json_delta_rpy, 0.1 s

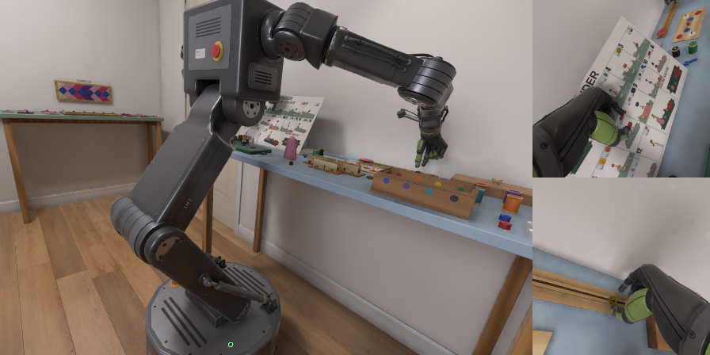R 589 -454 847, 5 8 -100, 97 -25 2, 16, tips 15 25 125, 15 69 125, 6 43 74, -10 40 66, -21 39 59. L 484 261 995, 1 0 -100, -77 64 0, 13, tips 15 -27 124, 15 -67 125, 6 -44 74, -10 -41 66, -21 -40 60. Base. Camera -481 -637 1005, 71 64 -28, 69 -72 9

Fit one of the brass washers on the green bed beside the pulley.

{"right": {"position": {"x": 0.4, "y": -0.7, "z": -2.2}, "grip": 0.18}}
